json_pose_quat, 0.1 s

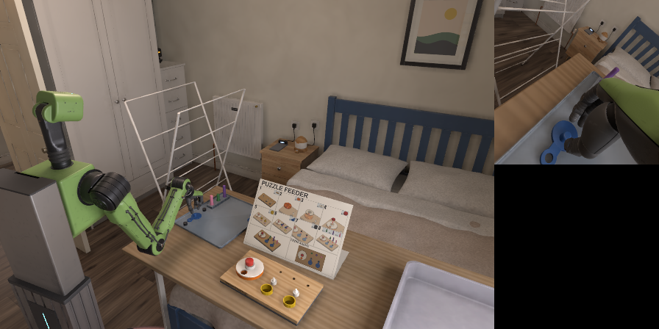R 559 -167 54, -1 0 -100, 100 -5 -1, 26, tips 15 26 125, 23 67 126, 6 67 125, -10 40 66. Base. Camera -661 -973 995, 83 35 -44, 38 -92 -2
{"arm": {"position": [0.559, -0.167, 0.054], "rotation": [0.004, -0.723, -0.690, 0.001], "gripper": 0.026, "thumb": [0.015, 0.026, 0.125], "index": [0.023, 0.067, 0.126], "middle": [0.006, 0.067, 0.125], "ring": [-0.010, 0.040, 0.066]}, "base": [0.000, 0.000, 0.000]}

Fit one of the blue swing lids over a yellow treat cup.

{"arm": {"position": [0.560, -0.167, 0.034], "rotation": [0.000, -0.721, -0.693, 0.003]}}
